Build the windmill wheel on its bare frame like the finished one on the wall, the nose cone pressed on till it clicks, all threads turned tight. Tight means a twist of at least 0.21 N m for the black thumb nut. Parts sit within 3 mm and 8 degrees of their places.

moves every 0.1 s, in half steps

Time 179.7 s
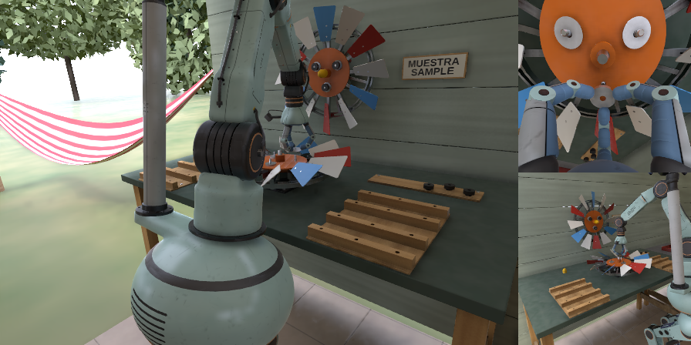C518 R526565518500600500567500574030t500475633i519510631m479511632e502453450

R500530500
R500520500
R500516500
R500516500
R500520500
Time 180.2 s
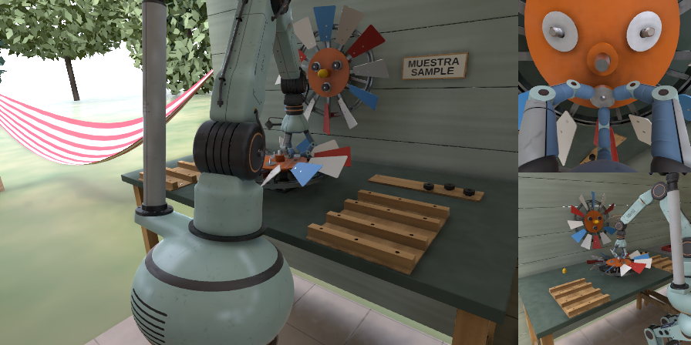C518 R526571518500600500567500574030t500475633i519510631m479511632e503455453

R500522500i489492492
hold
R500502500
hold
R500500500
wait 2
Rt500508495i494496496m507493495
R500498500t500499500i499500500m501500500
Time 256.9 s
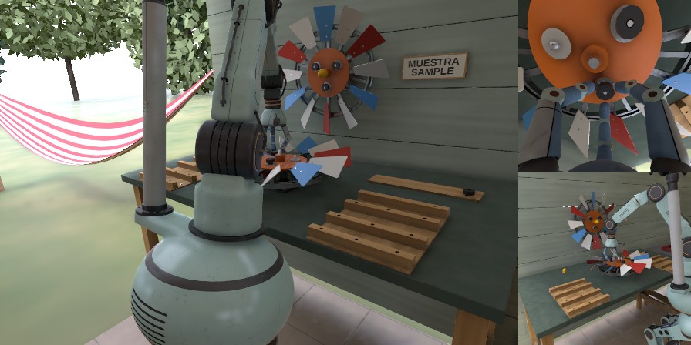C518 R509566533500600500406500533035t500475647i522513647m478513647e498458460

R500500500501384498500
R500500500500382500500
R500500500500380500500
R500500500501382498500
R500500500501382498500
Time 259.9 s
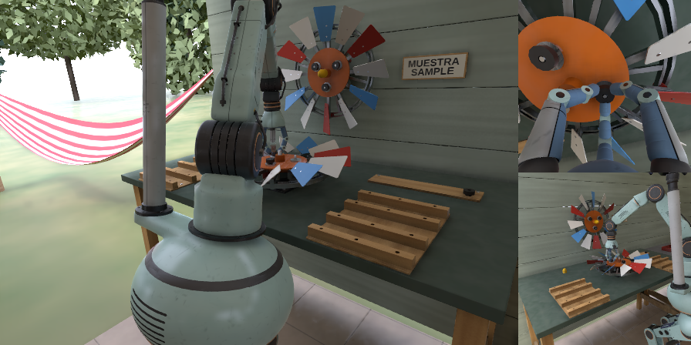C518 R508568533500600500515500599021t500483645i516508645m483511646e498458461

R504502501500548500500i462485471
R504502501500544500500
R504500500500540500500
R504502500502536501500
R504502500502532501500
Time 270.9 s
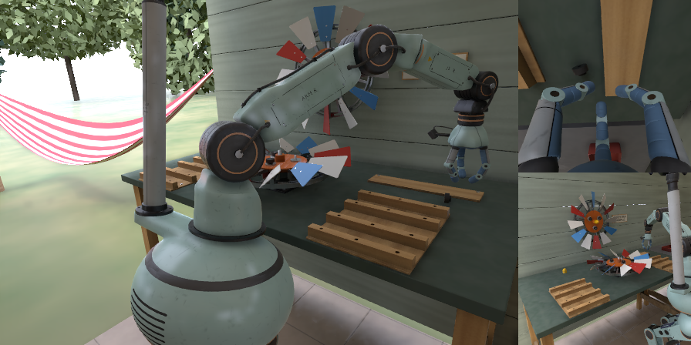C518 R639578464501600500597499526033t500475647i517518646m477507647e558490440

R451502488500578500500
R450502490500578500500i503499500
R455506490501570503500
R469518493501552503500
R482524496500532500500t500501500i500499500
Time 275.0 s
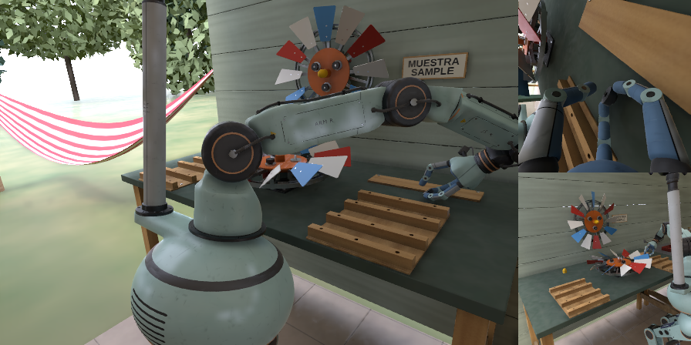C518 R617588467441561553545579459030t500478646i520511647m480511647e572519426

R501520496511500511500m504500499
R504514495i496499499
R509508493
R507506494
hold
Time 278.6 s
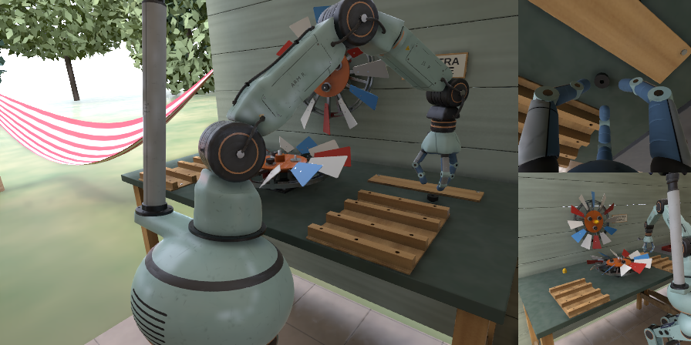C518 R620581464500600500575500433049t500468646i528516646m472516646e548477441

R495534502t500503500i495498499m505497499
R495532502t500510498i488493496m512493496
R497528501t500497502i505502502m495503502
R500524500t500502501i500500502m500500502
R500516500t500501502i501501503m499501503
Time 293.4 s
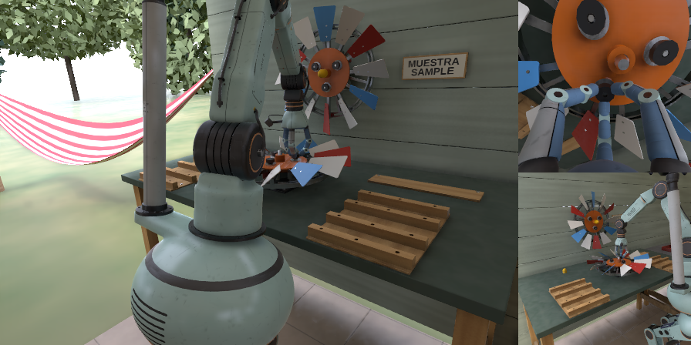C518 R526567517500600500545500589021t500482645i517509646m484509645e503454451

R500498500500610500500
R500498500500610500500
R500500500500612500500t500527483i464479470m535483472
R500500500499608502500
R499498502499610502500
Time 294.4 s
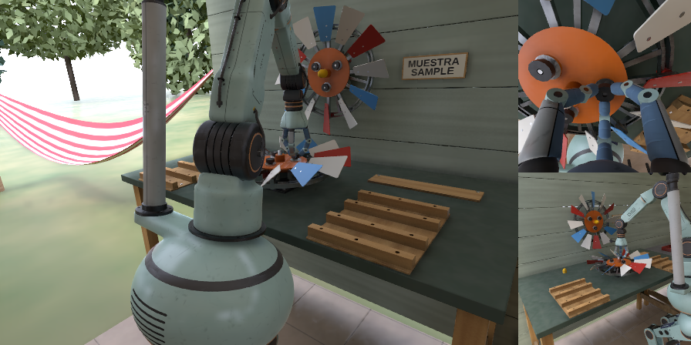C518 R526567517500600500565500424021t500481645i517509646m484509645e502454451

R502500501500612500500t500508497i489494495m511495495
R502500501500604500500t500499500i501500500m499500500
R503500499500562500500t500497500i502501500m498501500
R503500499500522500500i502501500m498501500
R502500501500504500500
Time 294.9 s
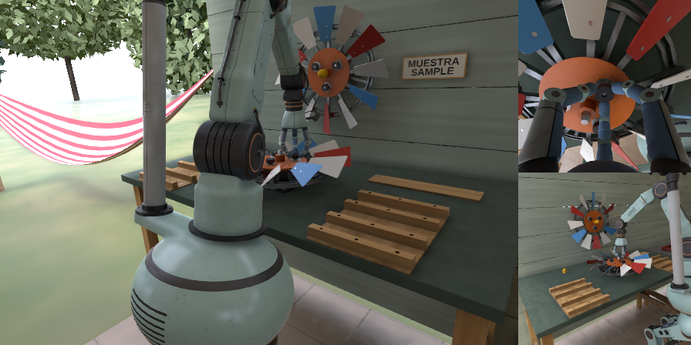C518 R526567517500600500490500401027t500478645i519510646m481511646e502453451

hold
hold
R501492498500454500500
R501486498500408500500m501499499
R500490500500390500500
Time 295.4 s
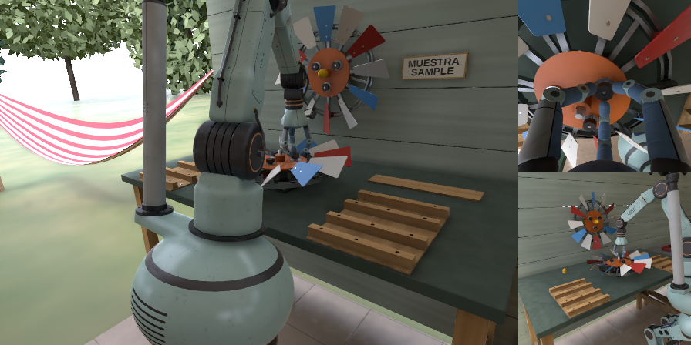C518 R526566517500600500523500403028t500478645i520510646m481511646e502453450

R500498500500390500500t500499501i502501500m499501500
R500500500500388500500t500498501i502502500m498502501
R500500500500390500500t500498501m497502501
R500500500500390500500t500498501
R500500500500390500500
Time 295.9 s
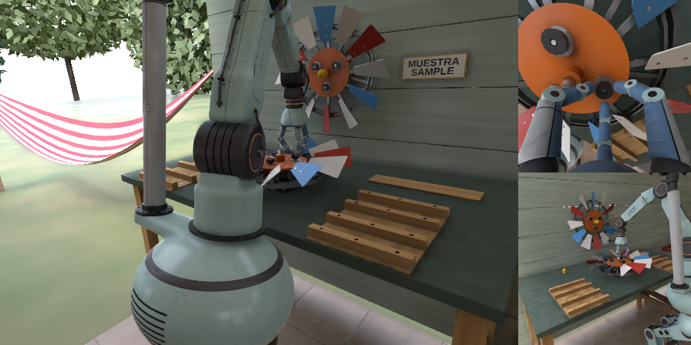C518 R526565517500600500596500471033t500476646i522512646m479512646e502453450

R500500500500392500500
R500500500500390500500
R500500500500388500500
R500500500502390501500
R500500500502392501500
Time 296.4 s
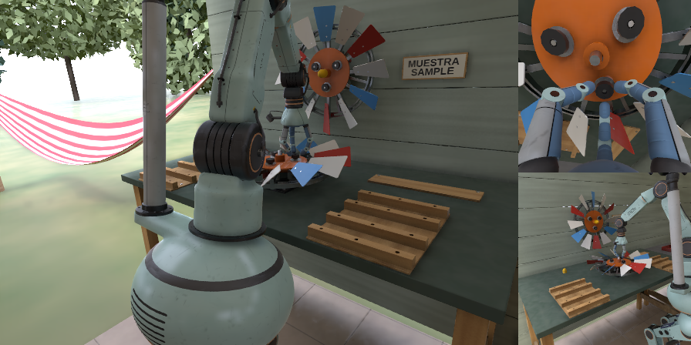C518 R526565517500600500581500559034t500475647i522512646m478513646e502453450

R500500500501390498500
R500500500501390498500
R498500499500388500500
R500500500500390500500
R500500500501390498500
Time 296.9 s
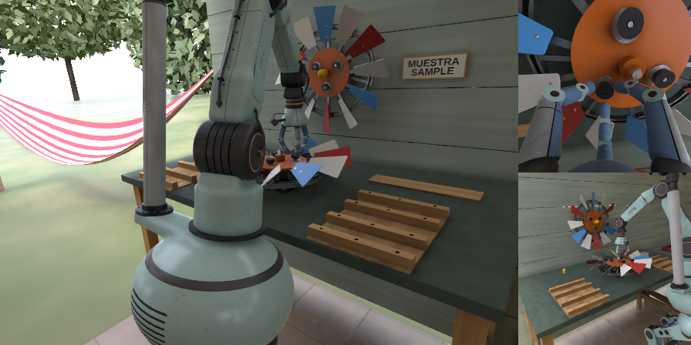C518 R526565517500600500480500598034t500475647i522512646m478513646e502453450

R500500500501390498500
R500500500500390500500
R500500500500390500500
R500500500501388498500
R500500500501392498500
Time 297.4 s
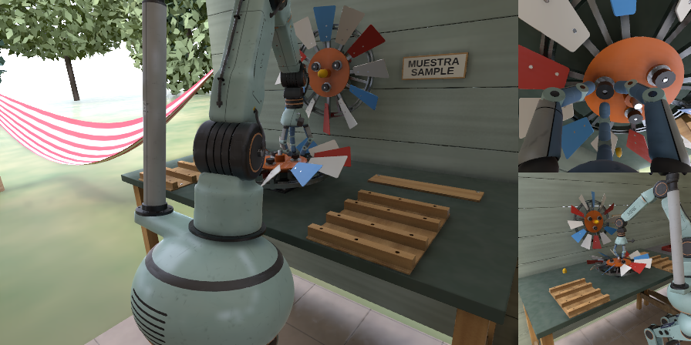C518 R526565517500600500405500532034t500475647i522512646m478513646e502453450

R500502500500392500500t500505500i496498500m503498500
R500506500500390500500
R500510500501398498500t500505500m503498500
R500508500501436498500t500505500i496498500m503498500
R500504500500476500500t500501500i496498500m503498500
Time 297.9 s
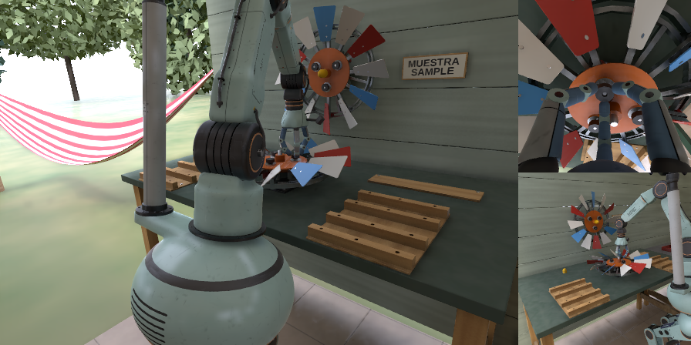C518 R526566517500600500414500449026t500479647i518510646m481511646e502453451

Ri499500500m500501500
R498504499500508500500t500513494i486492492m515492492
R498504499500546500500t500525486i473484480m528484481
R500502500500588500500t500533479i464479470m537479470
R500502500499606502500m535479472
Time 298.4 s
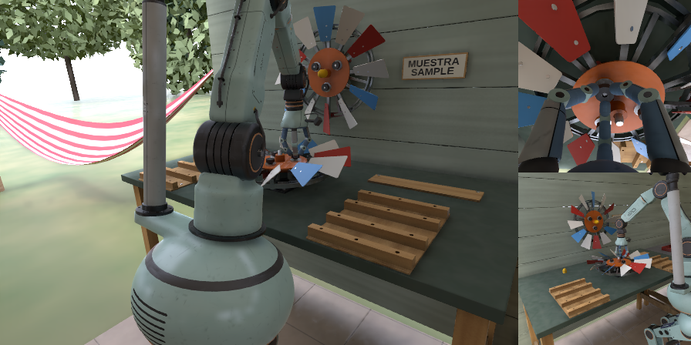C518 R526567517500600500403500475021t500482646i517507645m484511645e502453451

R500502500499612502500t500530481i464483472m534478472
R500502500498610499500m532477473
R497508501498612499500t500523485i466486474m530480475
R499508502499610502500
R500508500499612502500t500524484i465485472m531479473
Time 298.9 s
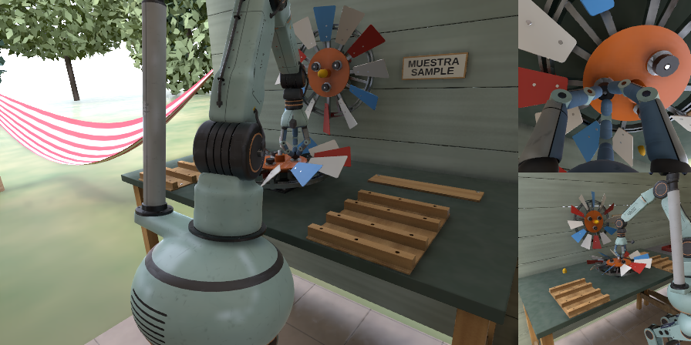C518 R526566517501600500422500563016t500487643i517504645m487511644e502453451

R500508500499612502500
R499508502500612500500
R499508502500610500500
R500508500499610502500
R500508500499612502500
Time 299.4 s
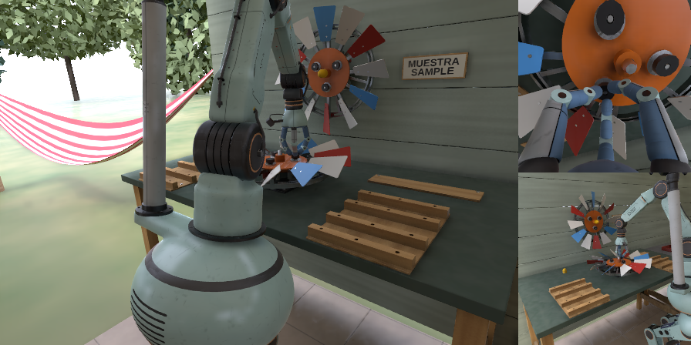C518 R526566517500600500526500597016t500487643i518504645m487512644e502453451

R502508501500610500500
R502508501500610500500
R502508501500610500500
R502508501500612500500
R502508501500612500500
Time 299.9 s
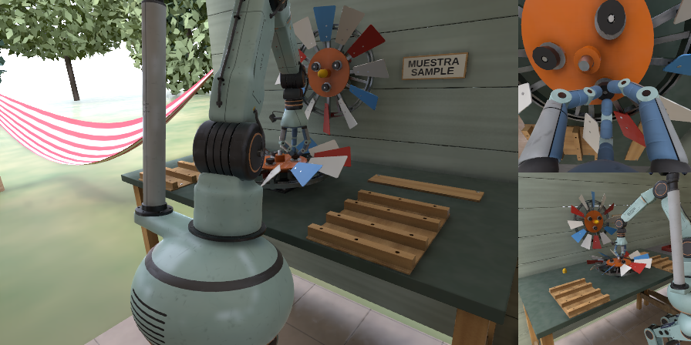C518 R526566517500600500596500527016t500487643i518503645m488512644e502453451

R502508501500610500500
R502508501500612500500
R502508501500612500500
R502508501500610500500
R503508499500610500500
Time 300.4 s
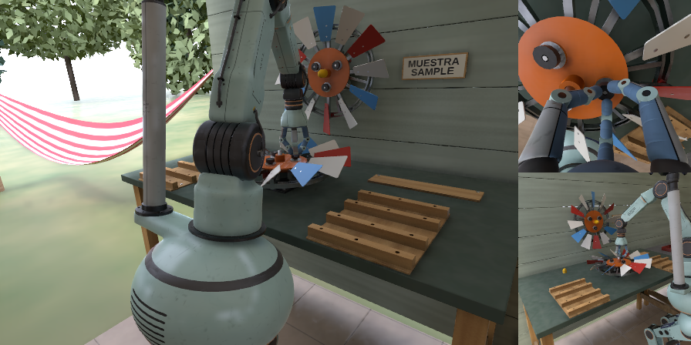C518 R526566517500600500573500431016t500487644i518503645m488512644e502453451

R503508499499612502500m530479474
R503508499499612502500t500516490i471490481m522483483
R503508499498604499500t500501499i489500495m505493496
R503508499498564499500t500489503i503508502m492501502
R503508499500522500500t500487503i505510502m490502502
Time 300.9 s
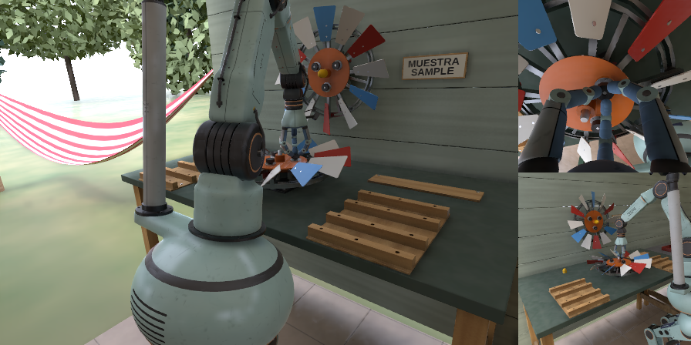C518 R526566517500600500492500400016t500486643i517504644m486510644e502453451

R500508500t500485504i508509503m489503503
Rt500485505i506508502m491503503
R499504502498492499500t500490503i502503501m497501501
R500494500500454500500t500501500i499500500m501500500
R500488500500412500500t500504499
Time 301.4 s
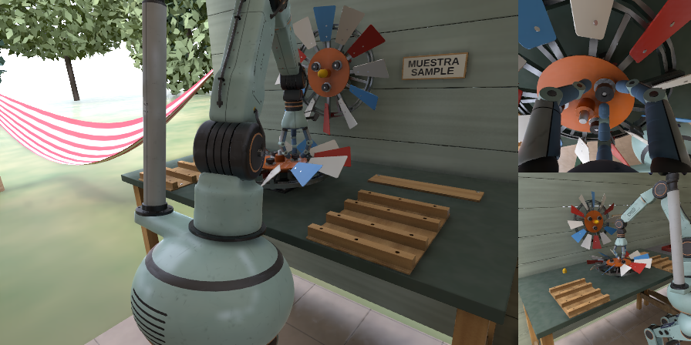C518 R526567517500600500505500400040t500470648i523514647m476513647e502453451

R502490501500394500500
R500496500500392500500
R501500498500390500500
R500500500500390500500
R500500500500390500500t500501500
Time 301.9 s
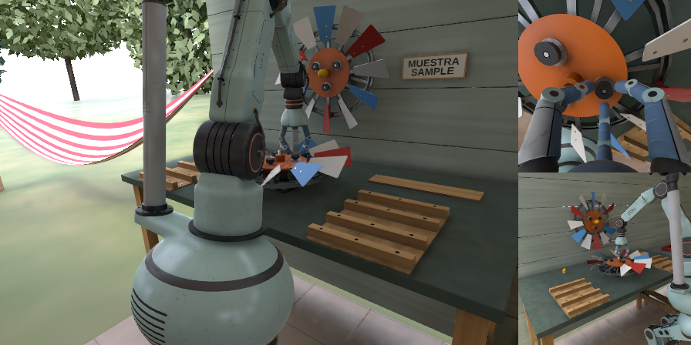C518 R526565517500600500588500452036t500474647i523513647m477513647e502453451

R500500500500392500500
R500500500500392500500
R500500500500390500500
R500500500500388500500
R500500500502390501500
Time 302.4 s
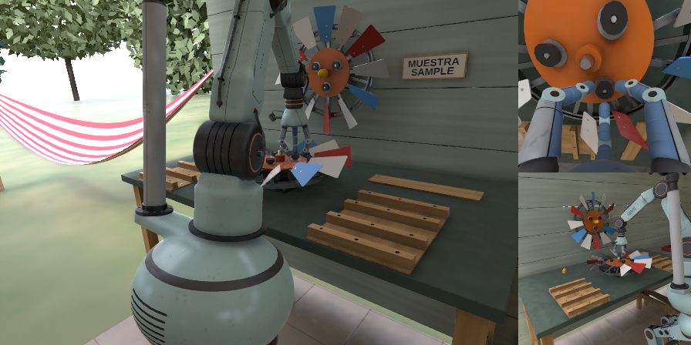C518 R526565517500600499587500550035t500475647i523513647m477513647e502453451

R500500500502388501500
R500500500501390498500
R500500500501390498500
R500500500500392500500
R500500500500392500500
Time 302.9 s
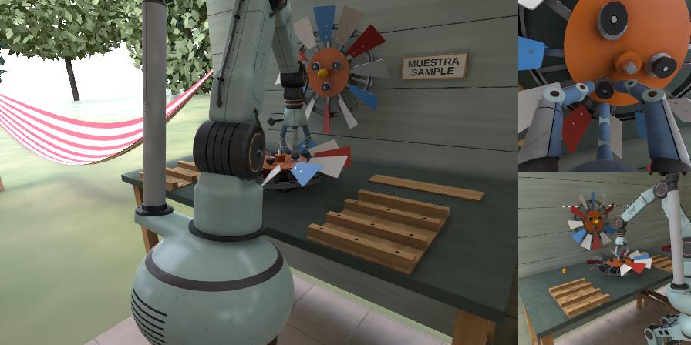C518 R526565517500600500510500599035t500475647i523513647m477513647e502453450

R500500500501392498500
R500500500501392498500
R500500500500388500500
R500500500500388500500
R500500500501390498500
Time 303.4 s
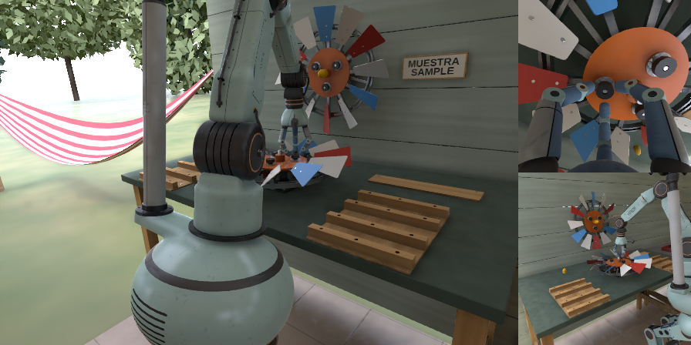C518 R526565517500600500414500551035t500475647i522513647m477513647e502453450

R500500500501392498500
R500502500500392500500t500506500i495497500m505497500
R500508500500388500500
R500512500501398498500t500506500i495497500m505497500
R500508500501436498500t500506500i495497500m505497500
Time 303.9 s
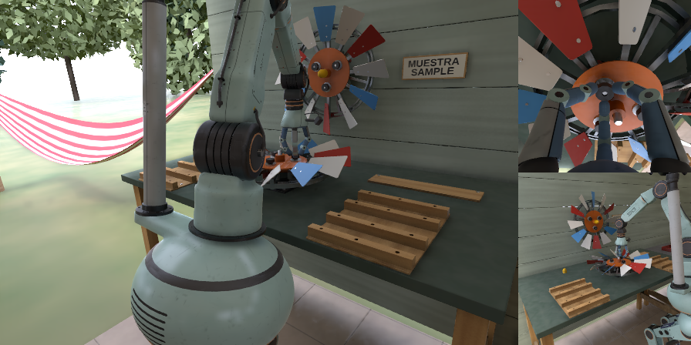C518 R526567517500600500411500454026t500480647i518511647m481510647e502453451

Rt500506497i492495496m509496496
R500502500t500517491i479487487m522489487
R500504500500508500500t500527483i468480475m534482475
R500502500500546500500t500526485i471481478m531483478
R500500500499588502500t500523487i474483481m527484481
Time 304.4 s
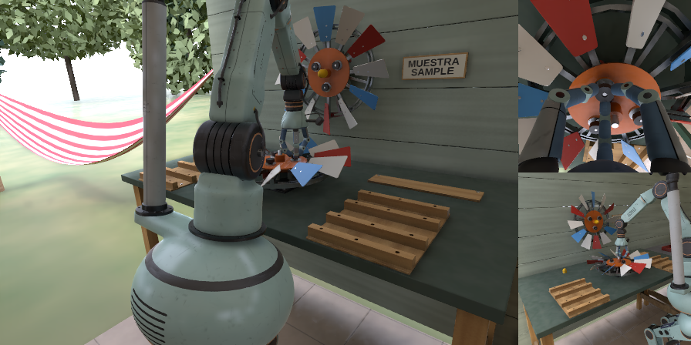C518 R526567517500600500409500458022t500482646i516510646m484511646e502453451

R500500500499606502500t500522488
R500500500500610500500t500524487i472482480m528482480
R500500500500610500500t500526484i469480475m531480475
R500500500499610502500t500529482i466479472m534478472
R500500500499612502500t500531480i465478469m535478469
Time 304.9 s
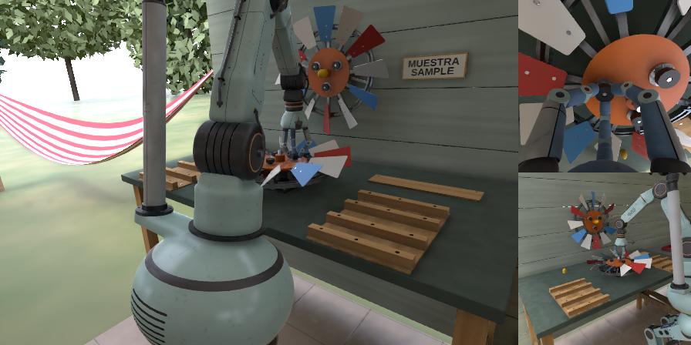C518 R526567517500600500417500555021t500482646i516510646m484510646e503454451

R500500500500610500500m535478470
R500500500500610500500
R500500500500610500500
R500500500499608502500
R500500500499610502500
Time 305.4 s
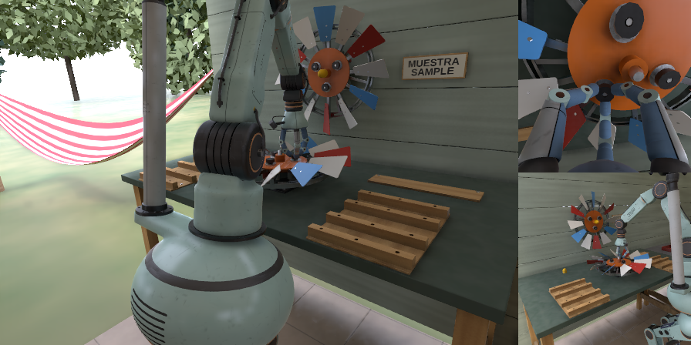C518 R526567517500600500494500600021t500482646i516510646m484511646e503454451

R502500501500612500500
R500500500500610500500
R500500500500608500500m534477471
R502500501500610500500
R500500500500610500500
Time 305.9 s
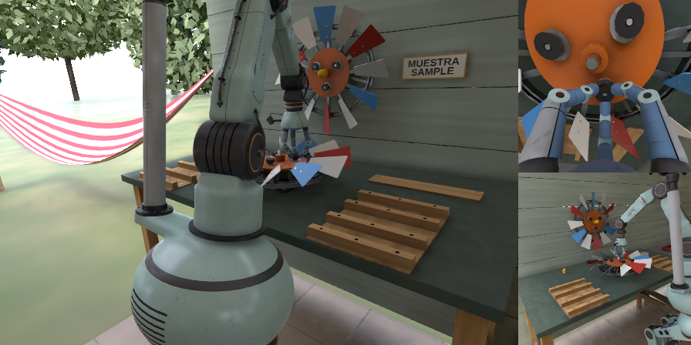C518 R526567517500600500589500546021t500482646i516510646m484510646e503454452

R501500498500610500500
R501500498500612500500
R500500500500612500500
R500500500500610500500
R501500498500610500500
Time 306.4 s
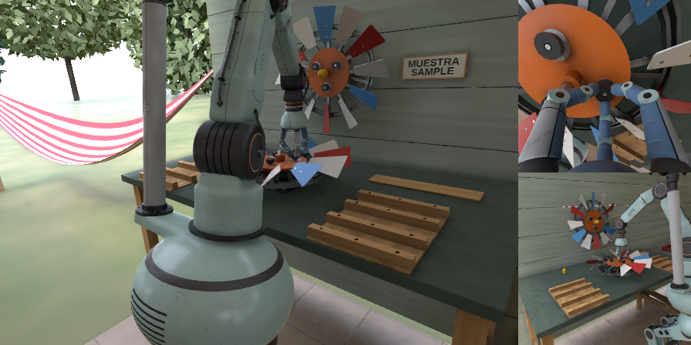C518 R526568517500600500584500446021t500482646i516510646m484510646e503454452

R501500498500608500500i466477470m534476470
R500500500500608500500t500524487i472481480m527481480
R500500500500612500500t500509496i490493495m510493495
R500500500500604500500t500499500i501501500m500501500
R500500500500564500500t500497500i502502500m498502500
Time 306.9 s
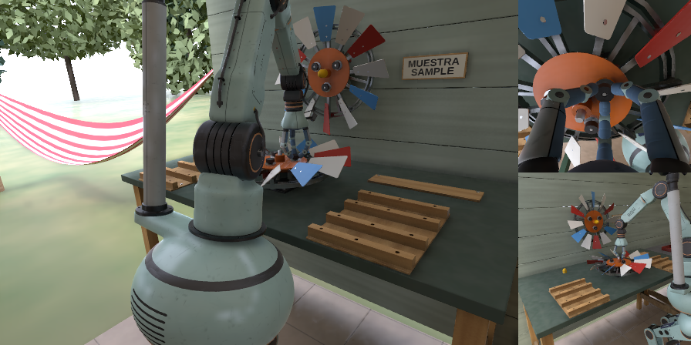C518 R526567517500600500500500400024t500480646i517510646m483511646e503454451

Rt500496500i503502500m497502500
hold
R500500500500500500500i502501500m498501500
R500500500t500499500
R500500500500492500500t500499500i502501500m498500500
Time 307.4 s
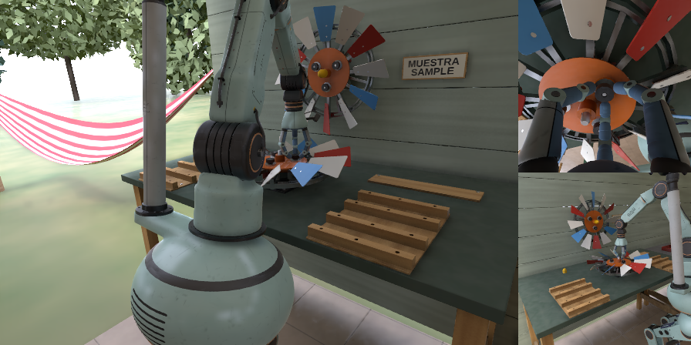C518 R526567517500600500490500401031t500476646i520512646m480513646e503454451

R500494500500452500500t500498500
R500488500500408500500
R500490500500388500500
R500496500500384500500
R500500500500382500500
